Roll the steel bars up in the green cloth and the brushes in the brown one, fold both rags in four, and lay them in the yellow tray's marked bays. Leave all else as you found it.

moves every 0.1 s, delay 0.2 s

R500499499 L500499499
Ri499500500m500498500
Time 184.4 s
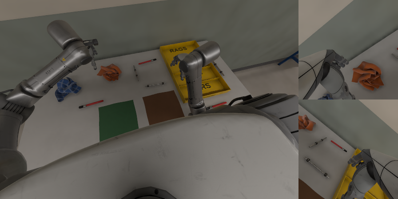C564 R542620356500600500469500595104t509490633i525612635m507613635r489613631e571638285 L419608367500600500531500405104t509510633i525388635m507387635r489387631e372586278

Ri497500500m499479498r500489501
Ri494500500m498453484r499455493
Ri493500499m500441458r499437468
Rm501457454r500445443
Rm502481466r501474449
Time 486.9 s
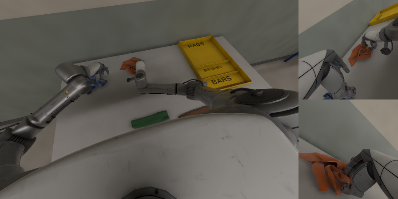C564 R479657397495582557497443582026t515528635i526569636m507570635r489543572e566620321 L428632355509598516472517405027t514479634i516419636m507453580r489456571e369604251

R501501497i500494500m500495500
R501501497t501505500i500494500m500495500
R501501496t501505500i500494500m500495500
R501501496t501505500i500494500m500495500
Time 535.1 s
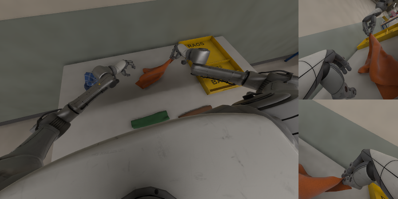C564 R542632401471590533464457583000t517542635i526553635m506552636r489547560e630585304 L466646380533589531454544423047t513481634i525417635m506418635r489457572e395618268

Rt502521492 L512496498494484505500
Rt502521492 L512495498493484505500
Rt502521492 L512495499493484505500e530505511
Rt502521492 L513496499493485505500e521498517
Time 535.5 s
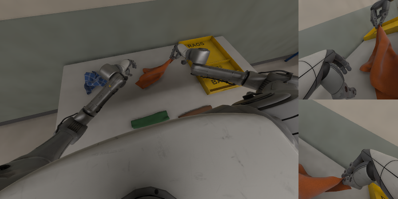C564 R542632401471590533464457583000t517542635i526553635m506552636r489547560e629585304 L469645379520594527471532410047t513481634i525417635m506418635r489457572e410626268

Rt502521492 L513496499493485505500e516492520
Rt502521492 L513496499493485505500e515489523
Rt502521492 L513497499493485504500e514488524
Rt502521492 L514501499493485503500e515488523
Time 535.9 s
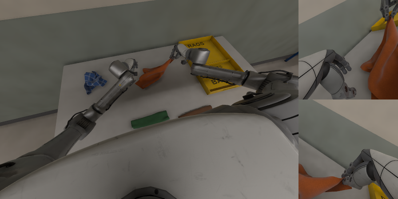C564 R542632401471590533464457583000t517542635i526553635m506552636r489547560e629585304 L473644379509598520491521403047t513481634i525417635m506418635r489457572e417624274

Rt502521492 L514504499493485501500e517488522
Rt502521492 L515506499492485500500e523491518
Rt502521492 L514507499492485500500
Rt502521492 L514508499493486500500
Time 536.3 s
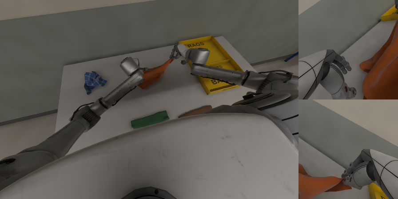C564 R542632401471590533464457583000t517542635i526553635m506552636r489547560e629585304 L479646379504599511513510401047t513481634i525417635m506418635r489457572e424620282

Rt502521492 L512510499494488499500
Rt502521492 L509512499496491499500
Rt502521492 L505513499498494500500
Rt502521492 L502514498
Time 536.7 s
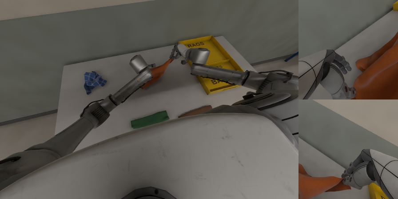C564 R541632401471590533464457583000t517542635i526553635m506552636r489547560e629585304 L484650378504600502530501405047t513481634i525417635m506418635r489457572e435619285

Rt502521492 L500514498
Rt502521492 L500514499e498499501
Rt502521492 L500513499e496497503
Rt502521492 L500510499e495496504
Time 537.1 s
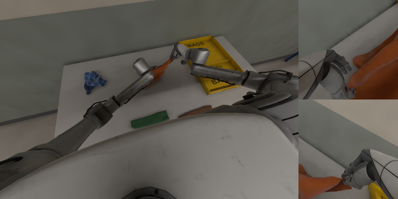C564 R541632401471590533464457583000t517542635i526553635m506552636r489547560e629585304 L484657378503600501532500405047t513481634i525417635m506418635r489457572e436620284

Rt502521492 L499507499e495496504
Rt502521492 L499503499e497497504
Rt502521492
Rt502521492
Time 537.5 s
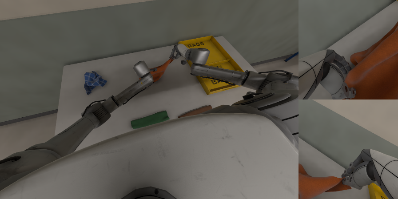C564 R541632401471590533464457583000t517542635i526553635m506552636r489547560e629585304 L484661378503600502532501405047t513481634i525417635m506418635r489457572e434619285

Rt502521492
Rt502521492
Rt502521492
Rt502521492
Rt502521492
Rt502521492 Lt500497500i500502500m500502500
Rt502521492 Lt501495500i500505500m500505500
Rt502521492
Rt502521492 Lt501496500i500505500m500504500
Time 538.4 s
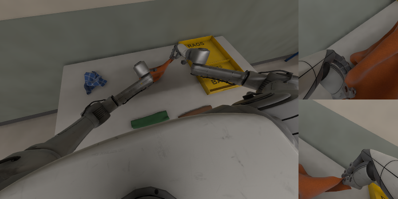C564 R541632401471590533464457583000t517542635i526553635m506552636r489547560e629585304 L485660378503600502532500405043t514479634i525419635m506420635r489457572e434619285

Rt502521492 Lt501497500i500505500m500504500
Rt502521492 Lt500497500i500505500m500504500
Rt502521492 Lt500497500i500505500m500504500
Rt502521492 Lt501497500i500505500m500504500
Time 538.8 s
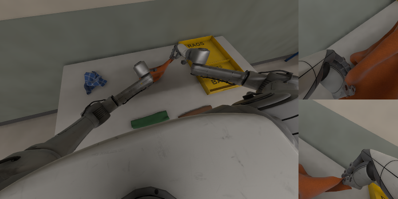C564 R541632401471590533464457583000t517542635i526553635m506552636r489547560e629585304 L485660378503600502532500405033t514474634i525426635m506425635r489457572e434619285

Rt502521492 Lt501496500i500505500m500504500
Rt502521492 Li500505500m500504500
Rt502521492 Lt501496500i500505500m500504500
Rt502521492 Lt501496500i500505500m500504500
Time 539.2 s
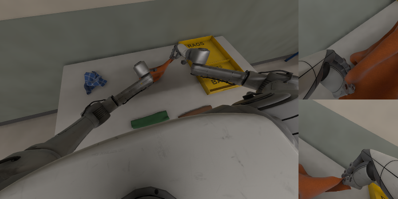C564 R541632401471590533464457583000t517542635i526553635m506552636r489547560e629585304 L485660378503600502532500405023t515471634i525432636m506430635r489457572e434619285

Rt502521492 Li500505500m500504500
Rt502521492 Lt501496500i500505500m500504500
Rt502521492 Li500506500m500504500
Rt502521492 Lt501496500i500506500m500505500
